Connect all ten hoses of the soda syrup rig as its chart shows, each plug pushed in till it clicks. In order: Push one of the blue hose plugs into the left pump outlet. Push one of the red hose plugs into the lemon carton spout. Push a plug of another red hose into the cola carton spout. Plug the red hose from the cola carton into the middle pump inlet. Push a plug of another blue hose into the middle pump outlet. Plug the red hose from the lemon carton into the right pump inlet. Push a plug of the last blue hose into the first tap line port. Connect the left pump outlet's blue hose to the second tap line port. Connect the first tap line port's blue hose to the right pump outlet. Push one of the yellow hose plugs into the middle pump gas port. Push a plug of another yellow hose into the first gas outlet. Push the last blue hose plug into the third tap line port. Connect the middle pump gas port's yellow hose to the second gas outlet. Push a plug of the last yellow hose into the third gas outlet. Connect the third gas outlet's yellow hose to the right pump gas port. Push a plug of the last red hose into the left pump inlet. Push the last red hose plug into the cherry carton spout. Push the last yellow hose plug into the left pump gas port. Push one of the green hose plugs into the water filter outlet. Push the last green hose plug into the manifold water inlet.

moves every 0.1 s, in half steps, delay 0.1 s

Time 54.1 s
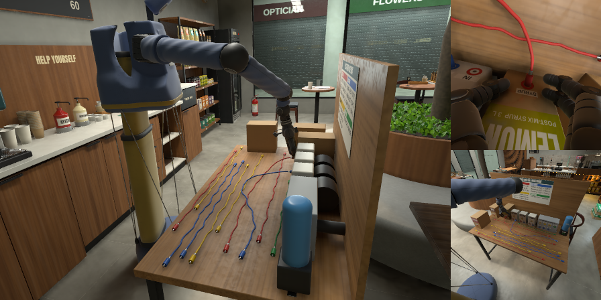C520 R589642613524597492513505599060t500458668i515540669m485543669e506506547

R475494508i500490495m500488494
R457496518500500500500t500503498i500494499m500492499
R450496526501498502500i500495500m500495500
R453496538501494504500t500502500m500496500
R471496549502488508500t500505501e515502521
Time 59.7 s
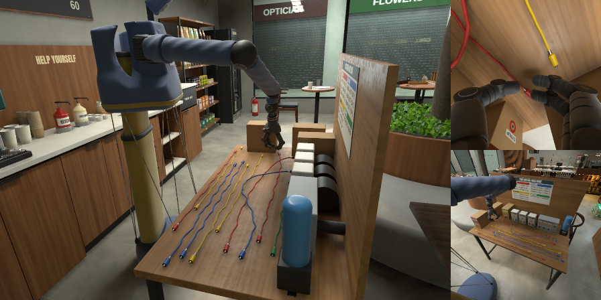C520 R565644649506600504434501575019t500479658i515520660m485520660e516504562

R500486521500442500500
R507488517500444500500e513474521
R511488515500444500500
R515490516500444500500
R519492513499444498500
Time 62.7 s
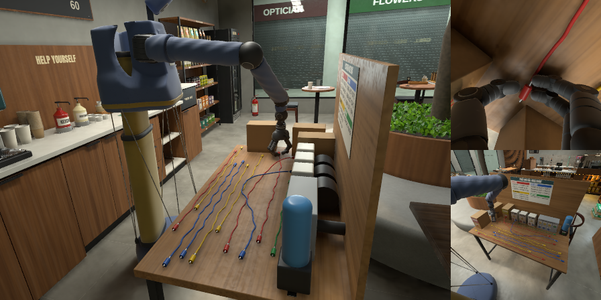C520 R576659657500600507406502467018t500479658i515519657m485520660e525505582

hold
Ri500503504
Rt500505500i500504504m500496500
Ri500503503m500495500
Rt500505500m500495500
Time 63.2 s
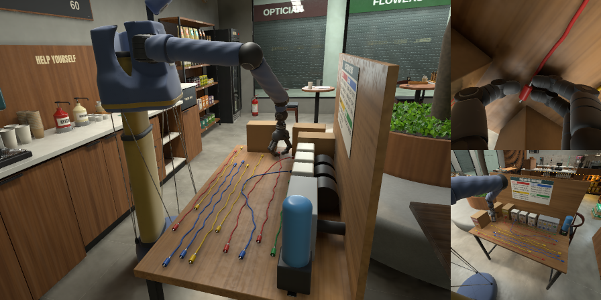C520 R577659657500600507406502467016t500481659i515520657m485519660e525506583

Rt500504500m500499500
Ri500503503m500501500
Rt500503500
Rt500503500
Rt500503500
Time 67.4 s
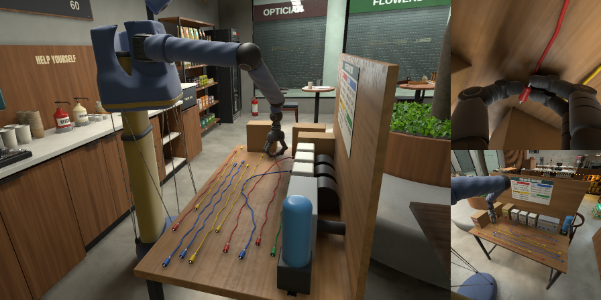C520 R569660654501600506403502475011t500483657i515516656m485518659e522506576

Rt500494501i500510506
Ri500511506m500502500
R496504501i500512507
Rt500501500i500512507
Ri500513508
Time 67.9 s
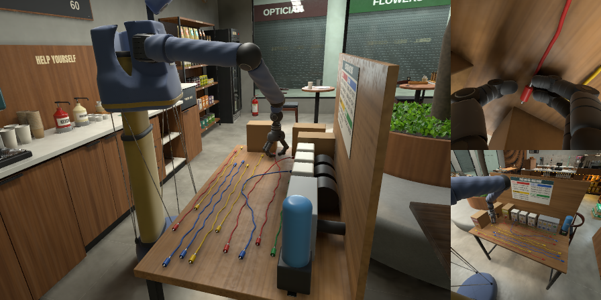C520 R569659654501600506403502475024t500475659i515519656m485524660e522506576

Ri500514508
Ri500515508
Ri500516509
Ri500516509
Ri500517509
R492504500t500502499i500505504m500499499
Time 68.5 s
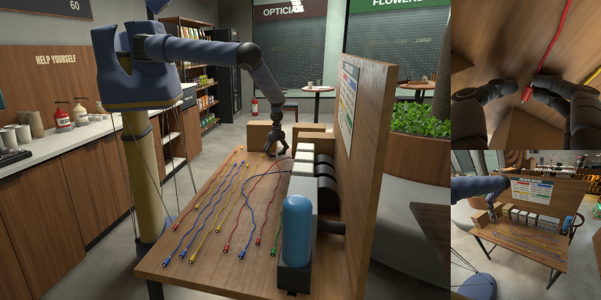C520 R570659654501600506403502475024t500475659i515520658m485524660e522506576

R492498500t500505498i500500502m500496499
R494486500t500502500i500501502m500499500
R496468499t500505499i500499501m500496499
R498450501502504499500t500500501i500501501m500499500
R497436503500508500500t500504498i500497499m500496499
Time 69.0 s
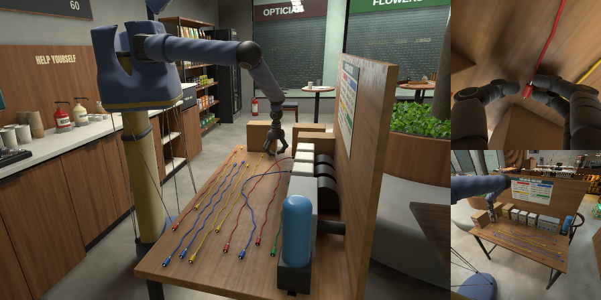C520 R569655653501600507403502475018t500480658i515520659m485521659e522504575

R497440503500512500500t500498501i500501501m500500501
R497452503501518502500
R496472501501518502500
R497492503501514502500
R498512501e501512504
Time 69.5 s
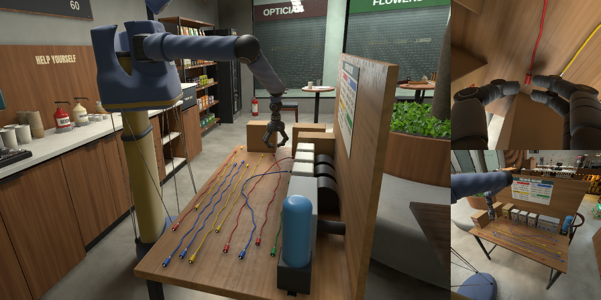C520 R568644654501600507401502488019t500479658i515520660m485520660e520498570

R498526501e503518510
R497528503500502500500e503520510
R497520503
R499512503
hold
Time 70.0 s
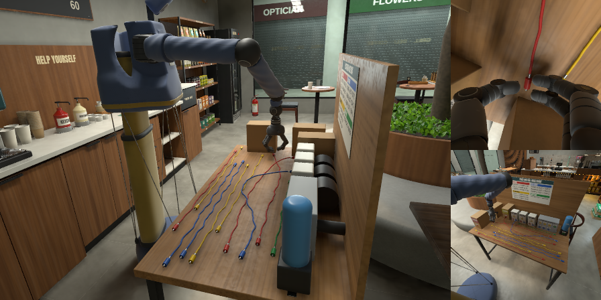C520 R568650654501600507400501491019t500478658i515520660m485520660e521502571

R498498501
hold
hold
R497504503500496500500
R495512504500492500500
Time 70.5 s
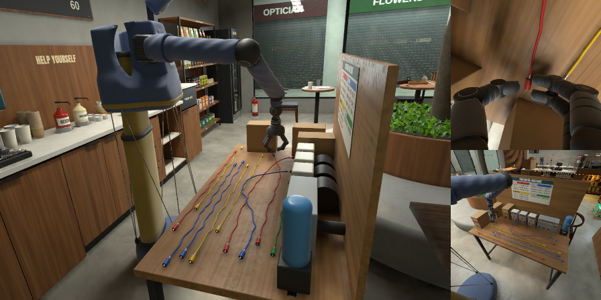C520 R568650653501600507400502491019t500478658i515520660m485520660e521502571

R493522504498488501500
R492530507498486501500
R492532507
R495528504499496498500
R498520501
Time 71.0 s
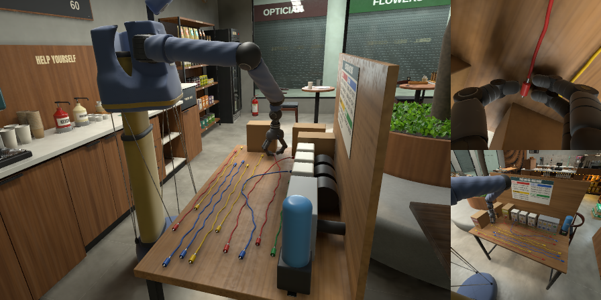C520 R567658654500600507402501482019t500478658i515520660m485520660e522505574

R498514501
R498508501
R499504503
hold
Ri500500502
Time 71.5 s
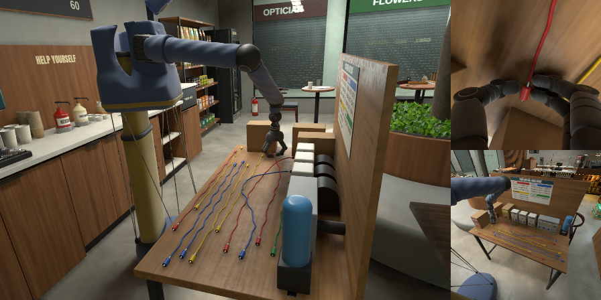C520 R567660654500600506402501481019t500478658i515520659m485520660e522508575

Rt500504500i500497502m500496500
Rt500505500m500495500
Ri500496501m500495500
Rt500503500i500496501m500495500
Rt500498500m500498500
Ri500497501m500501500
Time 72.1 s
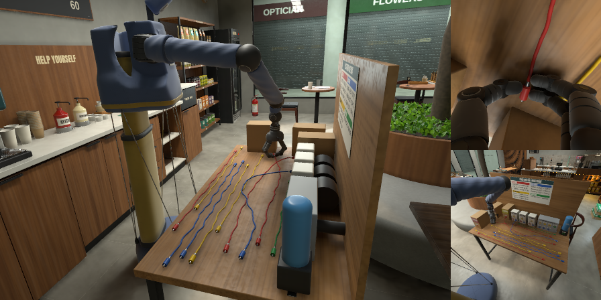C520 R567660654500600506402501481011t500483658i515517659m485515660e522508575

Ri500496501
Rm500501500
hold
Ri500497502
hold
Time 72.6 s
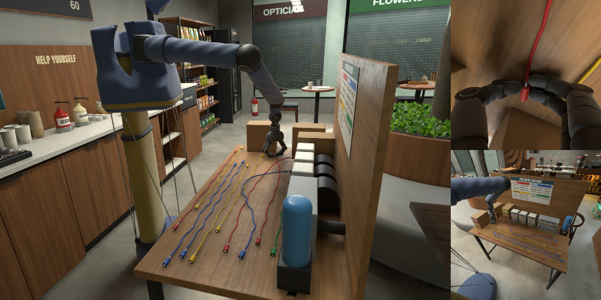C520 R567660654500600506402501481011t500481658i515513659m485516660e522508575

Ri500497501
Ri500496501
hold
Ri500496501
Rt500503499i500500501m500498499
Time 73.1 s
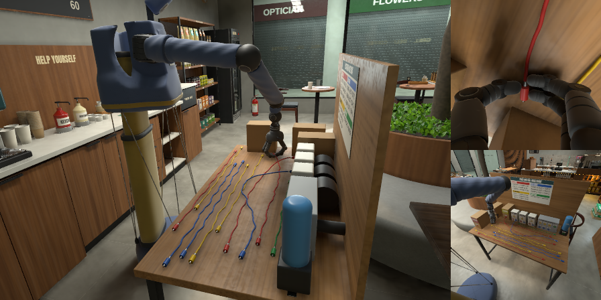C520 R567660654500600506402501482010t500480658i515511659m485516660e522508575

Rt500507497i500497498m500495497
Rt500511495i500494497m500491496
Rt500511495i500493497m500491496
R498496501
R498492501
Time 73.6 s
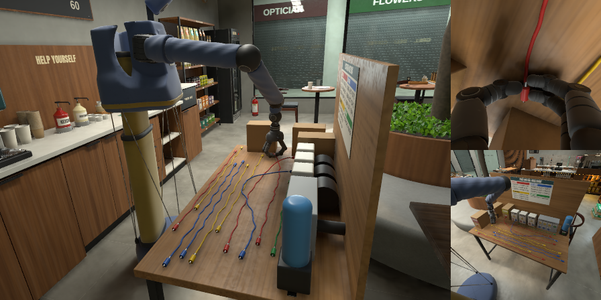C520 R567660654500600506402501481007t500483657i515511658m485515659e522508575

R498480501i500492497
R497470503t500510495
R497464503
R499466503
R501472502
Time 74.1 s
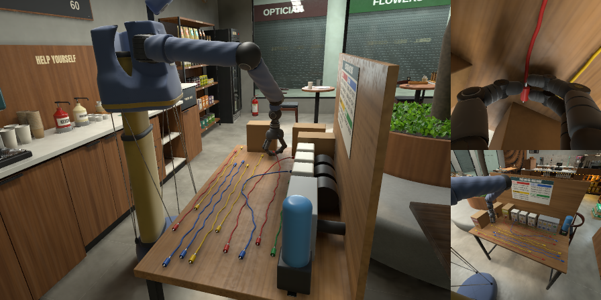C520 R567656654500600507402502482007t500484657i515511660m485515660e521505573

R499482503
hold
hold
hold
R498490501e504494505
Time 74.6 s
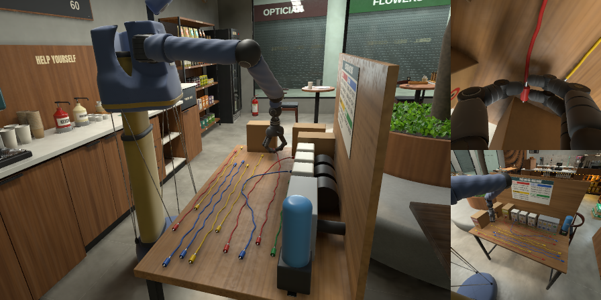C520 R567652654500600507402502482006t500484657i515511660m485515660e521503572

R498480501i500490495m500491496
R499462503
R499448503
R496430501
R499418503
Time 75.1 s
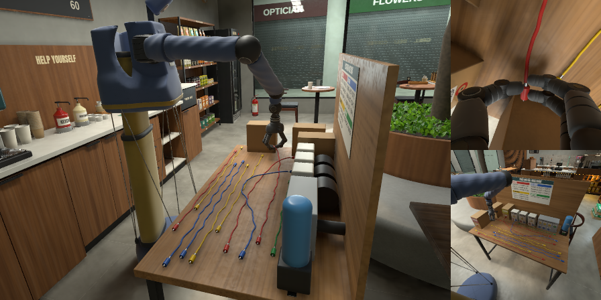C520 R567645654501600507402502482005t500485657i515511661m485514660e521498571

R501412504499506503500e497452490
R501418504499514504500
R503428503500522506500
R505434503500530506500e496474495
R508430504500538508500e496472495
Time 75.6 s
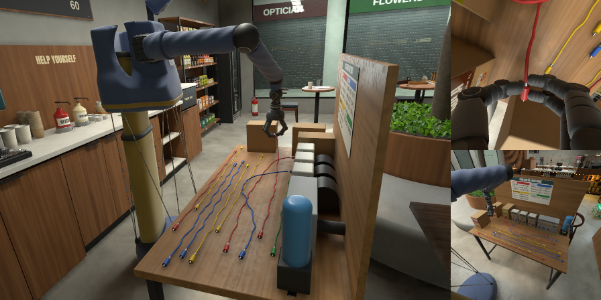C520 R568625654499600507400500490005t500485657i515511661m485514660e519486567

R508422506500544508500e496472493
R508414506501550510500e491474486
R508410504503552510500e489474485
R508414504503554510500
R512416505505554509500
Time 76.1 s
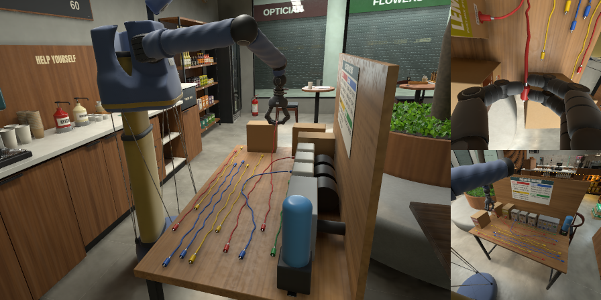C520 R570606655495599510405492531005t500485657i515511661m485514660e517479563

R508436506505554511500
R509452503507552508500
R509472503506552506500
R508488504508554506500e485520473
R506506505508554506500
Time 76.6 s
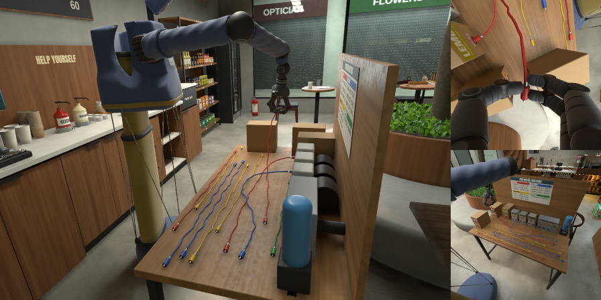C520 R573590655495598518431484571005t500485657i515511661m485514660e513477557

R505520503509554503500
R506536505509552503500
R508548504511554501500
R508560504511554501500
R506568505510554499500
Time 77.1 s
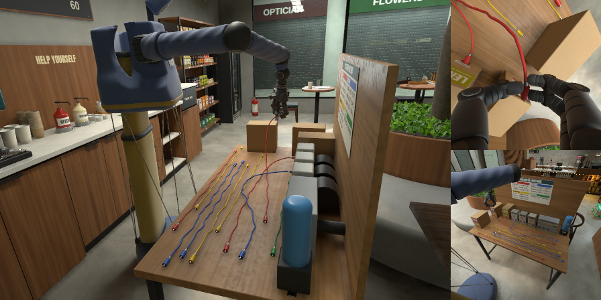C520 R575597656502596527473475593005t500485657i515511661m485514660e509488550

R504570505510550497500e480564477
R505570509509548495500e482562483
R508572512509542495500e487562492
R512578517507536496500
R513580523505526496500
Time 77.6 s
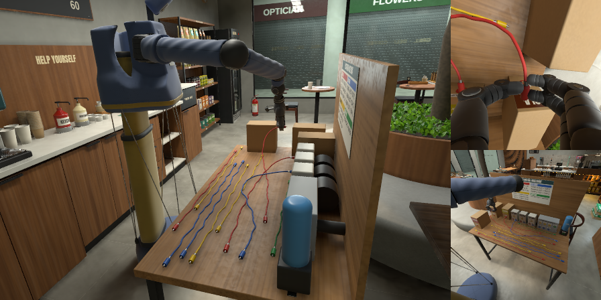C520 R578616658515594531515467593005t500485657i515511661m485514660e506504546

R517576528503516497500
R518568530
R516562531e515540535
R513560529499500498500e516536537
R515558529e516536539
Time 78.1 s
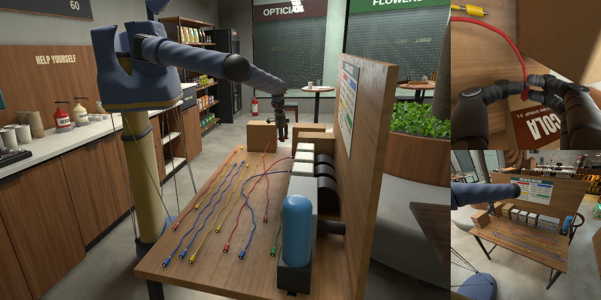C520 R583635664520593531527465590005t500485657i515511661m485514660e508518553

R514554525e513536536
R513544523
R505532517
R502518512t500507497i500493496m500493497
R502506506
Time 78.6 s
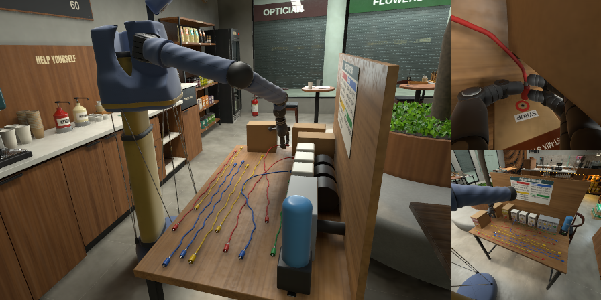C520 R586649670520593531527465590005t500485657i515510660m485514660e511525562

hold
hold
hold
R500496500499502498500t500511495i500490495m500490495
R502496499499504496500t500514492i500488493m500487493
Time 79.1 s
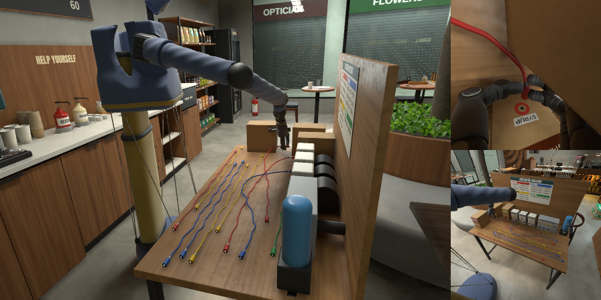C520 R587650670521593531527464590005t500484658i515510660m485514660e512526562

R505494496498506494500
R508494493498506494500i500487493
R510494493498504494500
R511496495499504496500
R511496496
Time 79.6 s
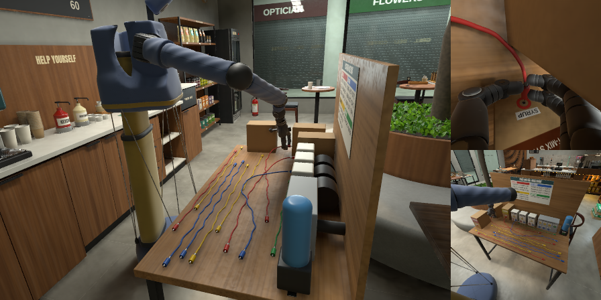C520 R589649669526592529529464589005t500485658i515510661m485514660e511526561

R513496496
R517496495
R521496493t500516490i500486491m500486492
R523496493t500518489i500484490m500484491
R525496492t500520488i500483489m500483491
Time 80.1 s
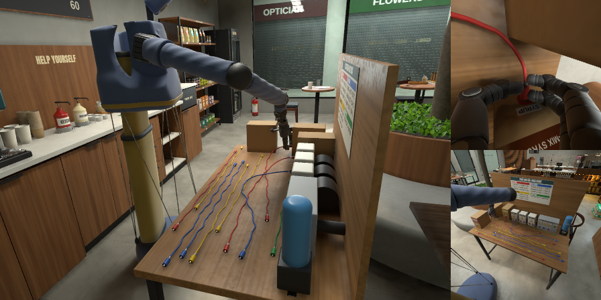C520 R592649668526592529529464589005t500485658i515510661m485513660e511527562

hold
hold
Rm500482490
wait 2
R510498497t500517489i500485491m500484492
R506498500t500507495i500496495m500494496e503494503
R503498501t500495499i500509498m500506499
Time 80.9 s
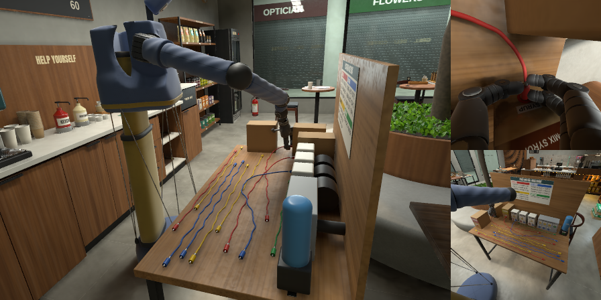C520 R593649667526592529529464589004t500485658i515510661m485514660e511527562

R499498503t500490501i500513500m500510500
Rt500489502i500513501m500511501
Ri500508501m500509501
Rt500498500i500503500m500504500
Rm500501500
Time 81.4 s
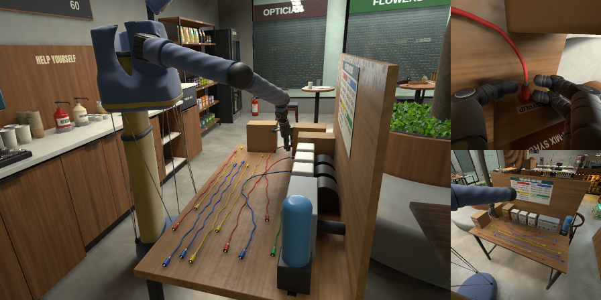C520 R593650667526592528530464589027t500475659i515523660m485524660e512526562

Rt500501500m500498500
hold
R498496501t500504500i500496500m500496500
R494490500t500502499i500498499m500499499
R489482499t500508496i500493497m500494497
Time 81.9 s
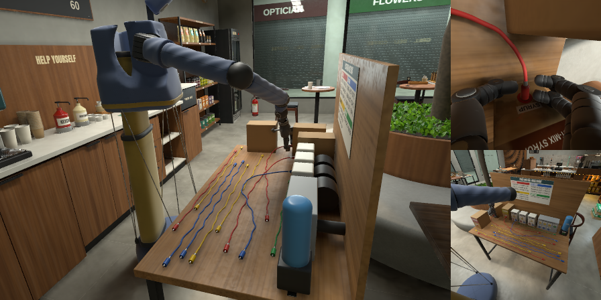C520 R593649667526592528529464589025t500476659i515523660m485523660e511526562

R482468497t500501499i500498499m500498499
R473454494t500506497i500494498m500493498
R460440492t500498501i500501501m500500501
R447434491t500505499i500496499m500496499e484466461
R446438481498502501500t500497503i500503502m500503502
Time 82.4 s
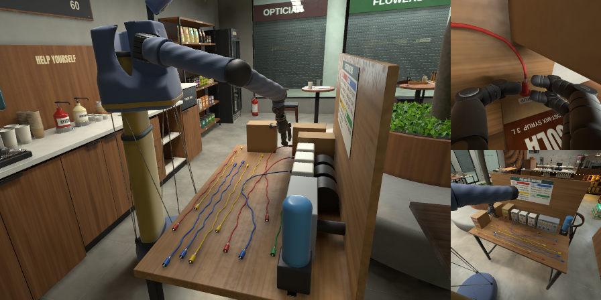C520 R588640666527592528529464589013t500482656i515517658m485518658e509522556

R450450467498504501500
R457470449497508503500m500503502
R463488428495510506500
R465498408495514506500e458486446
R462502392494518506500e449484436
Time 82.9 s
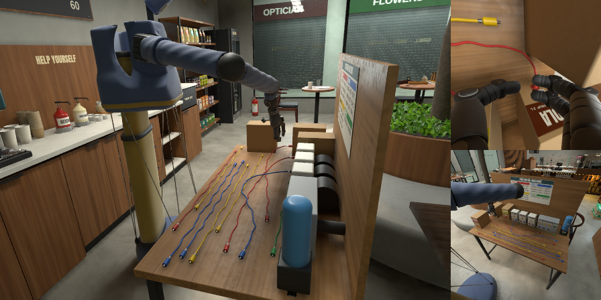C520 R576630654527593525534466588019t500479658i515520660m485520660e502515543

R459502383494520506500e442486434
R456504380494520506500e435488432
R456504378494518506500e434488437
R456504378494518506500e433488441
R458504379494520508500e432488442
